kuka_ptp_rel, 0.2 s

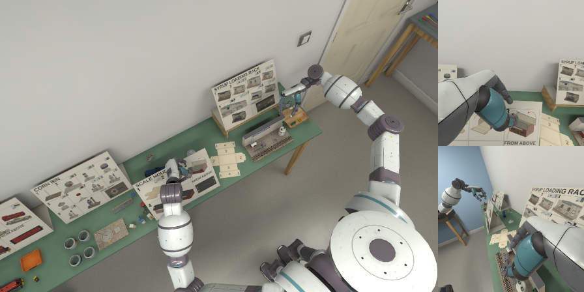R joints 72 66 -58 70 133 -84 -27, 647 -455 1127, -44 54 -72, 76 65 1, 26, tips 22 26 153, 22 90 154, 9 54 93. L joints 56 43 -28 105 61 -72 51, 748 182 1184, 3 -59 -81, -100 -5 -1, 15, tips 21 -33 153, 23 -83 155, 8 -54 93. Torso joints 551. Base. Camera 257 333 2392, 35 -26 -90, -65 -76 -4

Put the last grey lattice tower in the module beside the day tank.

R: GRIP(26.7)
L: PTP_REL {A1 -1.07, A2 2.51, A3 2.44, A4 -2.67, A5 2.75, A6 1.20, A7 -3.14}
